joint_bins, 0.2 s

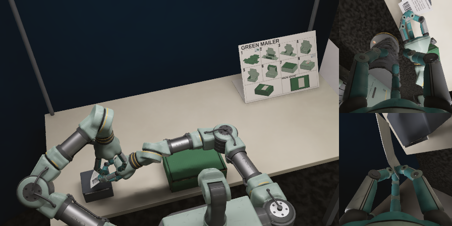R joints 89 -1 -89 93 -123 39 75, 457 300 177, 15 85 -50, -90 -10 -43, 0, tips 0 -5 147, 6 5 147, -5 3 145. L joints 128 49 -88 110 -110 141 12, 375 251 329, 0 0 -100, 100 0 0, 40, tips 0 28 146, 24 -14 146, -24 -14 146. Torso joints 256. Base. Camera -491 229 1409, 69 -16 -70, -26 -96 -4

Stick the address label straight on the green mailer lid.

135 144 133 144 137 133 124 37 128 128 128 128 128 128 128 128 128 128 128 128 128 128 128 128 22 128 125 127 124 130 126 132 130 126 128 128 128 128
